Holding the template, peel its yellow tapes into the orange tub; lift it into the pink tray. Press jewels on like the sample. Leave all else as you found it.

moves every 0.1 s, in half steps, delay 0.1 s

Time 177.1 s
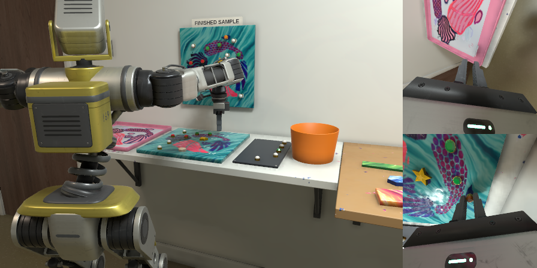C516 R518601612500600500507500600016e524531541 L359578595524582552466557425014e294529516

R500512500
hold
hold
R500508500500500500514
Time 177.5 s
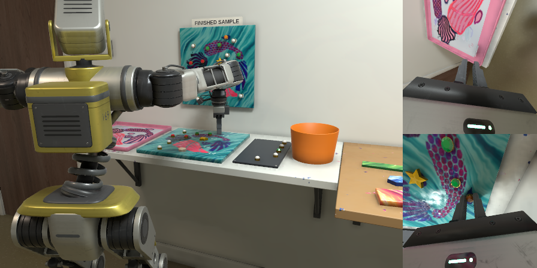C516 R518603612500600501507499600016e523532542 L359578595524582552466557426014e294529516

hold
hold
hold
R502488499
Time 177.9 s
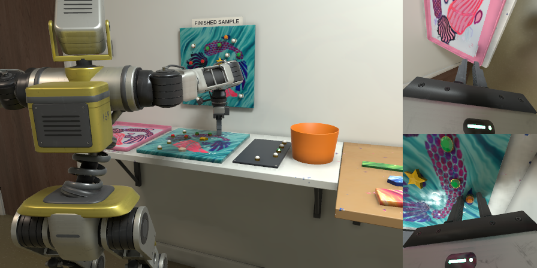C516 R518604612500600501507499600030e523532542 L359578595524582552466557425014e294529516

R502464499e502476499
R519452490
R549460473
R579480456
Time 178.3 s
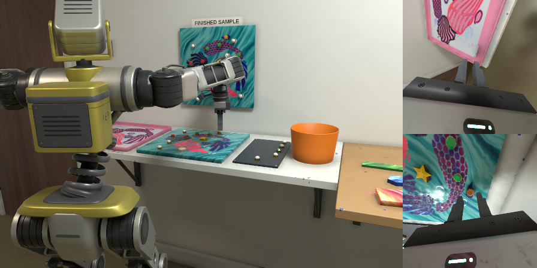C516 R521597610500600501507499600030e525528540 L359578595524582552466557425014e294529516

R589494449
R591500448
R592500450
R594500449
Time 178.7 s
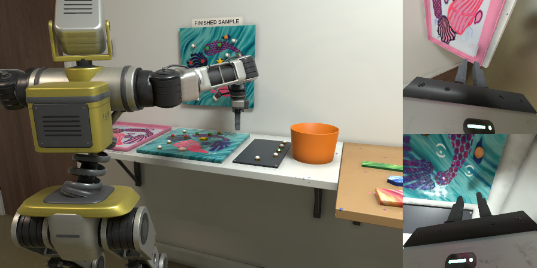C516 R540596600500600501507499600030e534528530 L359578595524582552466557425014e294529516

R594502449
R593502447
R591502448
R592502450
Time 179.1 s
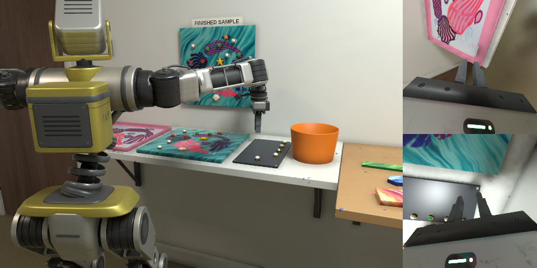C516 R562596588500600501507499600030e542530519 L359578595524582552466557425014e294529516

R592504450
R584508453
R572510459
R549514473
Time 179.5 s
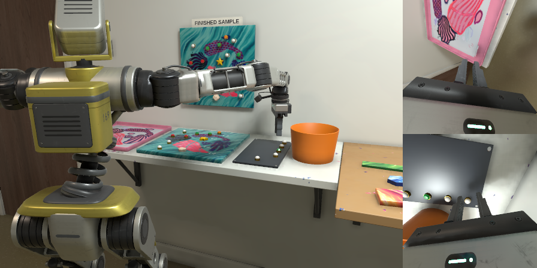C516 R578597579500600501507499600030e543532516 L359578595524582552466557425014e294529516

R523518488
R506516499
R499512503
R498506501
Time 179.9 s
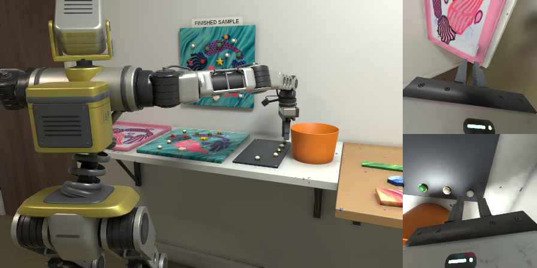C516 R583600576500600501507499600030e543534517 L359578595524582552466557425014e294529516

hold
hold
hold
R498516501
R494530502
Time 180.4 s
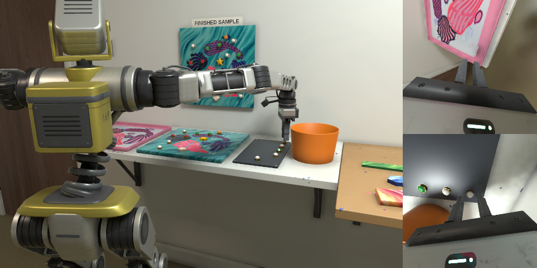C516 R583601576500600501507499600030e543534517 L359578595524582552466557425014e294529516

R496526502
hold
R500500500
hold
